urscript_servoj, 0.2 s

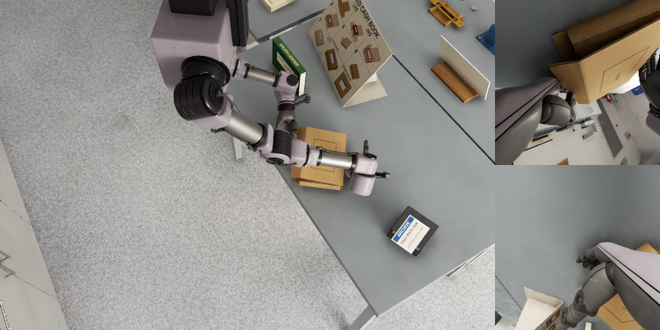R joints 28 -9 46 41 -75 83, 524 8 73, 0 99 -10, 0 -10 -99, 96, tips 15 -13 123, 26 105 124, 5 107 126, -16 107 122, -40 102 103. L joints -22 -4 95 75 -75 87, 275 0 103, 30 -88 37, 7 40 91, 41, tips 26 -83 92, 30 -141 99, 5 -137 117, -19 -136 106, -44 -122 85. Torso joints 614. Base. Camera 317 -881 1581, -12 46 -88, 99 17 -5
servoj([0.4923, -0.1570, 0.8108, 0.7109, -1.3129, 1.4485]) # right
rq_move(0) # right
set_thumb([0.015, -0.013, 0.123]) # right
set_index([0.026, 0.105, 0.124]) # right
set_middle([0.005, 0.107, 0.126]) # right
set_ring([-0.016, 0.107, 0.122]) # right
set_little([-0.040, 0.102, 0.103]) # right
servoj([-0.3786, -0.0717, 1.6588, 1.3032, -1.3155, 1.5209]) # left
rq_move(146) # left
set_thumb([0.026, -0.083, 0.092]) # left
set_index([0.030, -0.141, 0.099]) # left
set_middle([0.005, -0.137, 0.117]) # left
set_ring([-0.019, -0.136, 0.106]) # left
set_little([-0.044, -0.122, 0.085]) # left
set_torso([0.614])
set_base([0.000, 0.000, 0.0000])

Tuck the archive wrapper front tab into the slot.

servoj([0.4827, -0.1581, 0.8270, 0.7076, -1.3191, 1.4555]) # right
set_index([0.026, 0.106, 0.124]) # right
set_middle([0.005, 0.107, 0.125]) # right
servoj([-0.3676, -0.0726, 1.6542, 1.2973, -1.3130, 1.5229]) # left
rq_move(153) # left
set_thumb([0.025, -0.085, 0.094]) # left
set_index([0.030, -0.138, 0.103]) # left
set_middle([0.005, -0.138, 0.117]) # left
set_little([-0.045, -0.122, 0.085]) # left
set_base([0.000, 0.000, -0.0002])
